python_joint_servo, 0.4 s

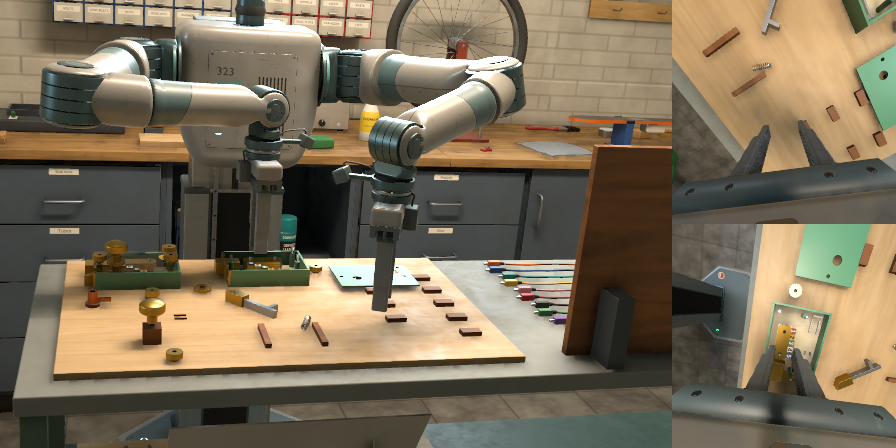R joints 91 19 -94 128 -92 86 16, 414 -17 951, 0 0 -100, 100 5 0, 32. L joints 98 25 -106 82 -81 79 -58, 692 145 950, 0 0 -100, -92 39 0, 52. Torso joints 713. Base. Camera 2021 -291 1481, -93 24 -28, 23 97 7
right.servo_j([1.590, 0.328, -1.643, 2.229, -1.602, 1.509, 0.277])
right.gripper.move(0.032)
left.servo_j([1.706, 0.443, -1.848, 1.429, -1.421, 1.371, -1.016])
left.gripper.move(0.052)
torso.move(0.713)
base.move(0.000, 0.000, 0.000)

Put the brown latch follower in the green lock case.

right.servo_j([1.627, 0.614, -1.626, 2.217, -1.552, 1.525, -0.538])
right.gripper.move(0.028)
left.servo_j([1.703, 0.443, -1.849, 1.429, -1.424, 1.368, -1.016])
torso.move(0.715)
